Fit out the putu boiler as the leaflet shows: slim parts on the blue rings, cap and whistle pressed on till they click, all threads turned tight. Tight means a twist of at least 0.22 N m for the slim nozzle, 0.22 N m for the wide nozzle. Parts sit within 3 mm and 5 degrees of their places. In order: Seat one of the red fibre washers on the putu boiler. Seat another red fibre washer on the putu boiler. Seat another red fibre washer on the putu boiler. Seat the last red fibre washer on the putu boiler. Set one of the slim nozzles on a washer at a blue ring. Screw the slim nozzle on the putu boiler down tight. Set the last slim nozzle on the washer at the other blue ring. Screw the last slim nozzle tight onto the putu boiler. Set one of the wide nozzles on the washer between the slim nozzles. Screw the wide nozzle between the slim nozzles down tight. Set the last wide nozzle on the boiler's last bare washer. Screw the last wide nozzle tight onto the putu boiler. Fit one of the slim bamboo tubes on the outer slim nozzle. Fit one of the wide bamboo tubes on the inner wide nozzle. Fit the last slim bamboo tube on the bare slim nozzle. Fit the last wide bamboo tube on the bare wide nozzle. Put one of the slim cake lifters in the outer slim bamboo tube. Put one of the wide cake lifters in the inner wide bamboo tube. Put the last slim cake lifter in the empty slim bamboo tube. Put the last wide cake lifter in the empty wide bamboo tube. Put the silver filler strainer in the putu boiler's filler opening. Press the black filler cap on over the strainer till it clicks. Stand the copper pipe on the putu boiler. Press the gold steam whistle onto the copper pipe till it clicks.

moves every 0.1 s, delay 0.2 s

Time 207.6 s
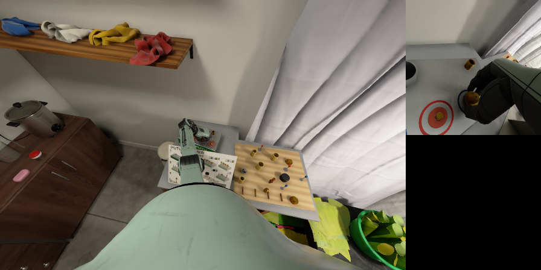C553 R502723405501600501596499526031t517530648i531580650m507581650r487551568e494641311

hold
Rt503510498i499495499m500495499
R500502501499498501500t500502500i500499500m500499500
R500502501500497501500t499500500i500501500m500501500
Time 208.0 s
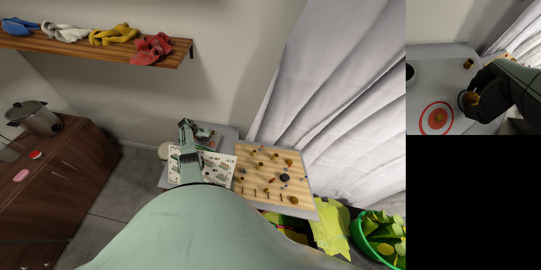C553 R502722405501600501597499525031t518530648i531580650m507581650r487551568e494639313

R500502500500497500500t500499500
R500502500499493500500t500499500i500501500m500501500
R500501500499487500500t500499500i500501500
R501501499500479501500t500496500i500504500m500503500
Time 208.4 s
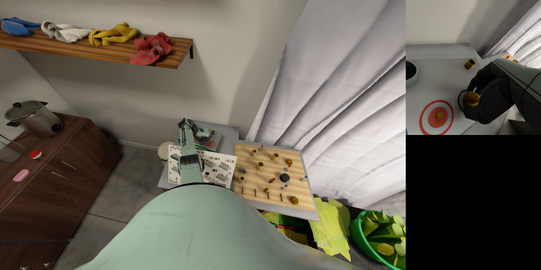C554 R501723405501600500595499532035t518529648i531581650m507583650r487551568e494641310

R502501499500472501500t501496500i500506500m500505500r500498504
R502502499500469500500m501505500r500497507
R501502499500469500500m501502500r500497508
R502502499500470501500t501499500r500499507
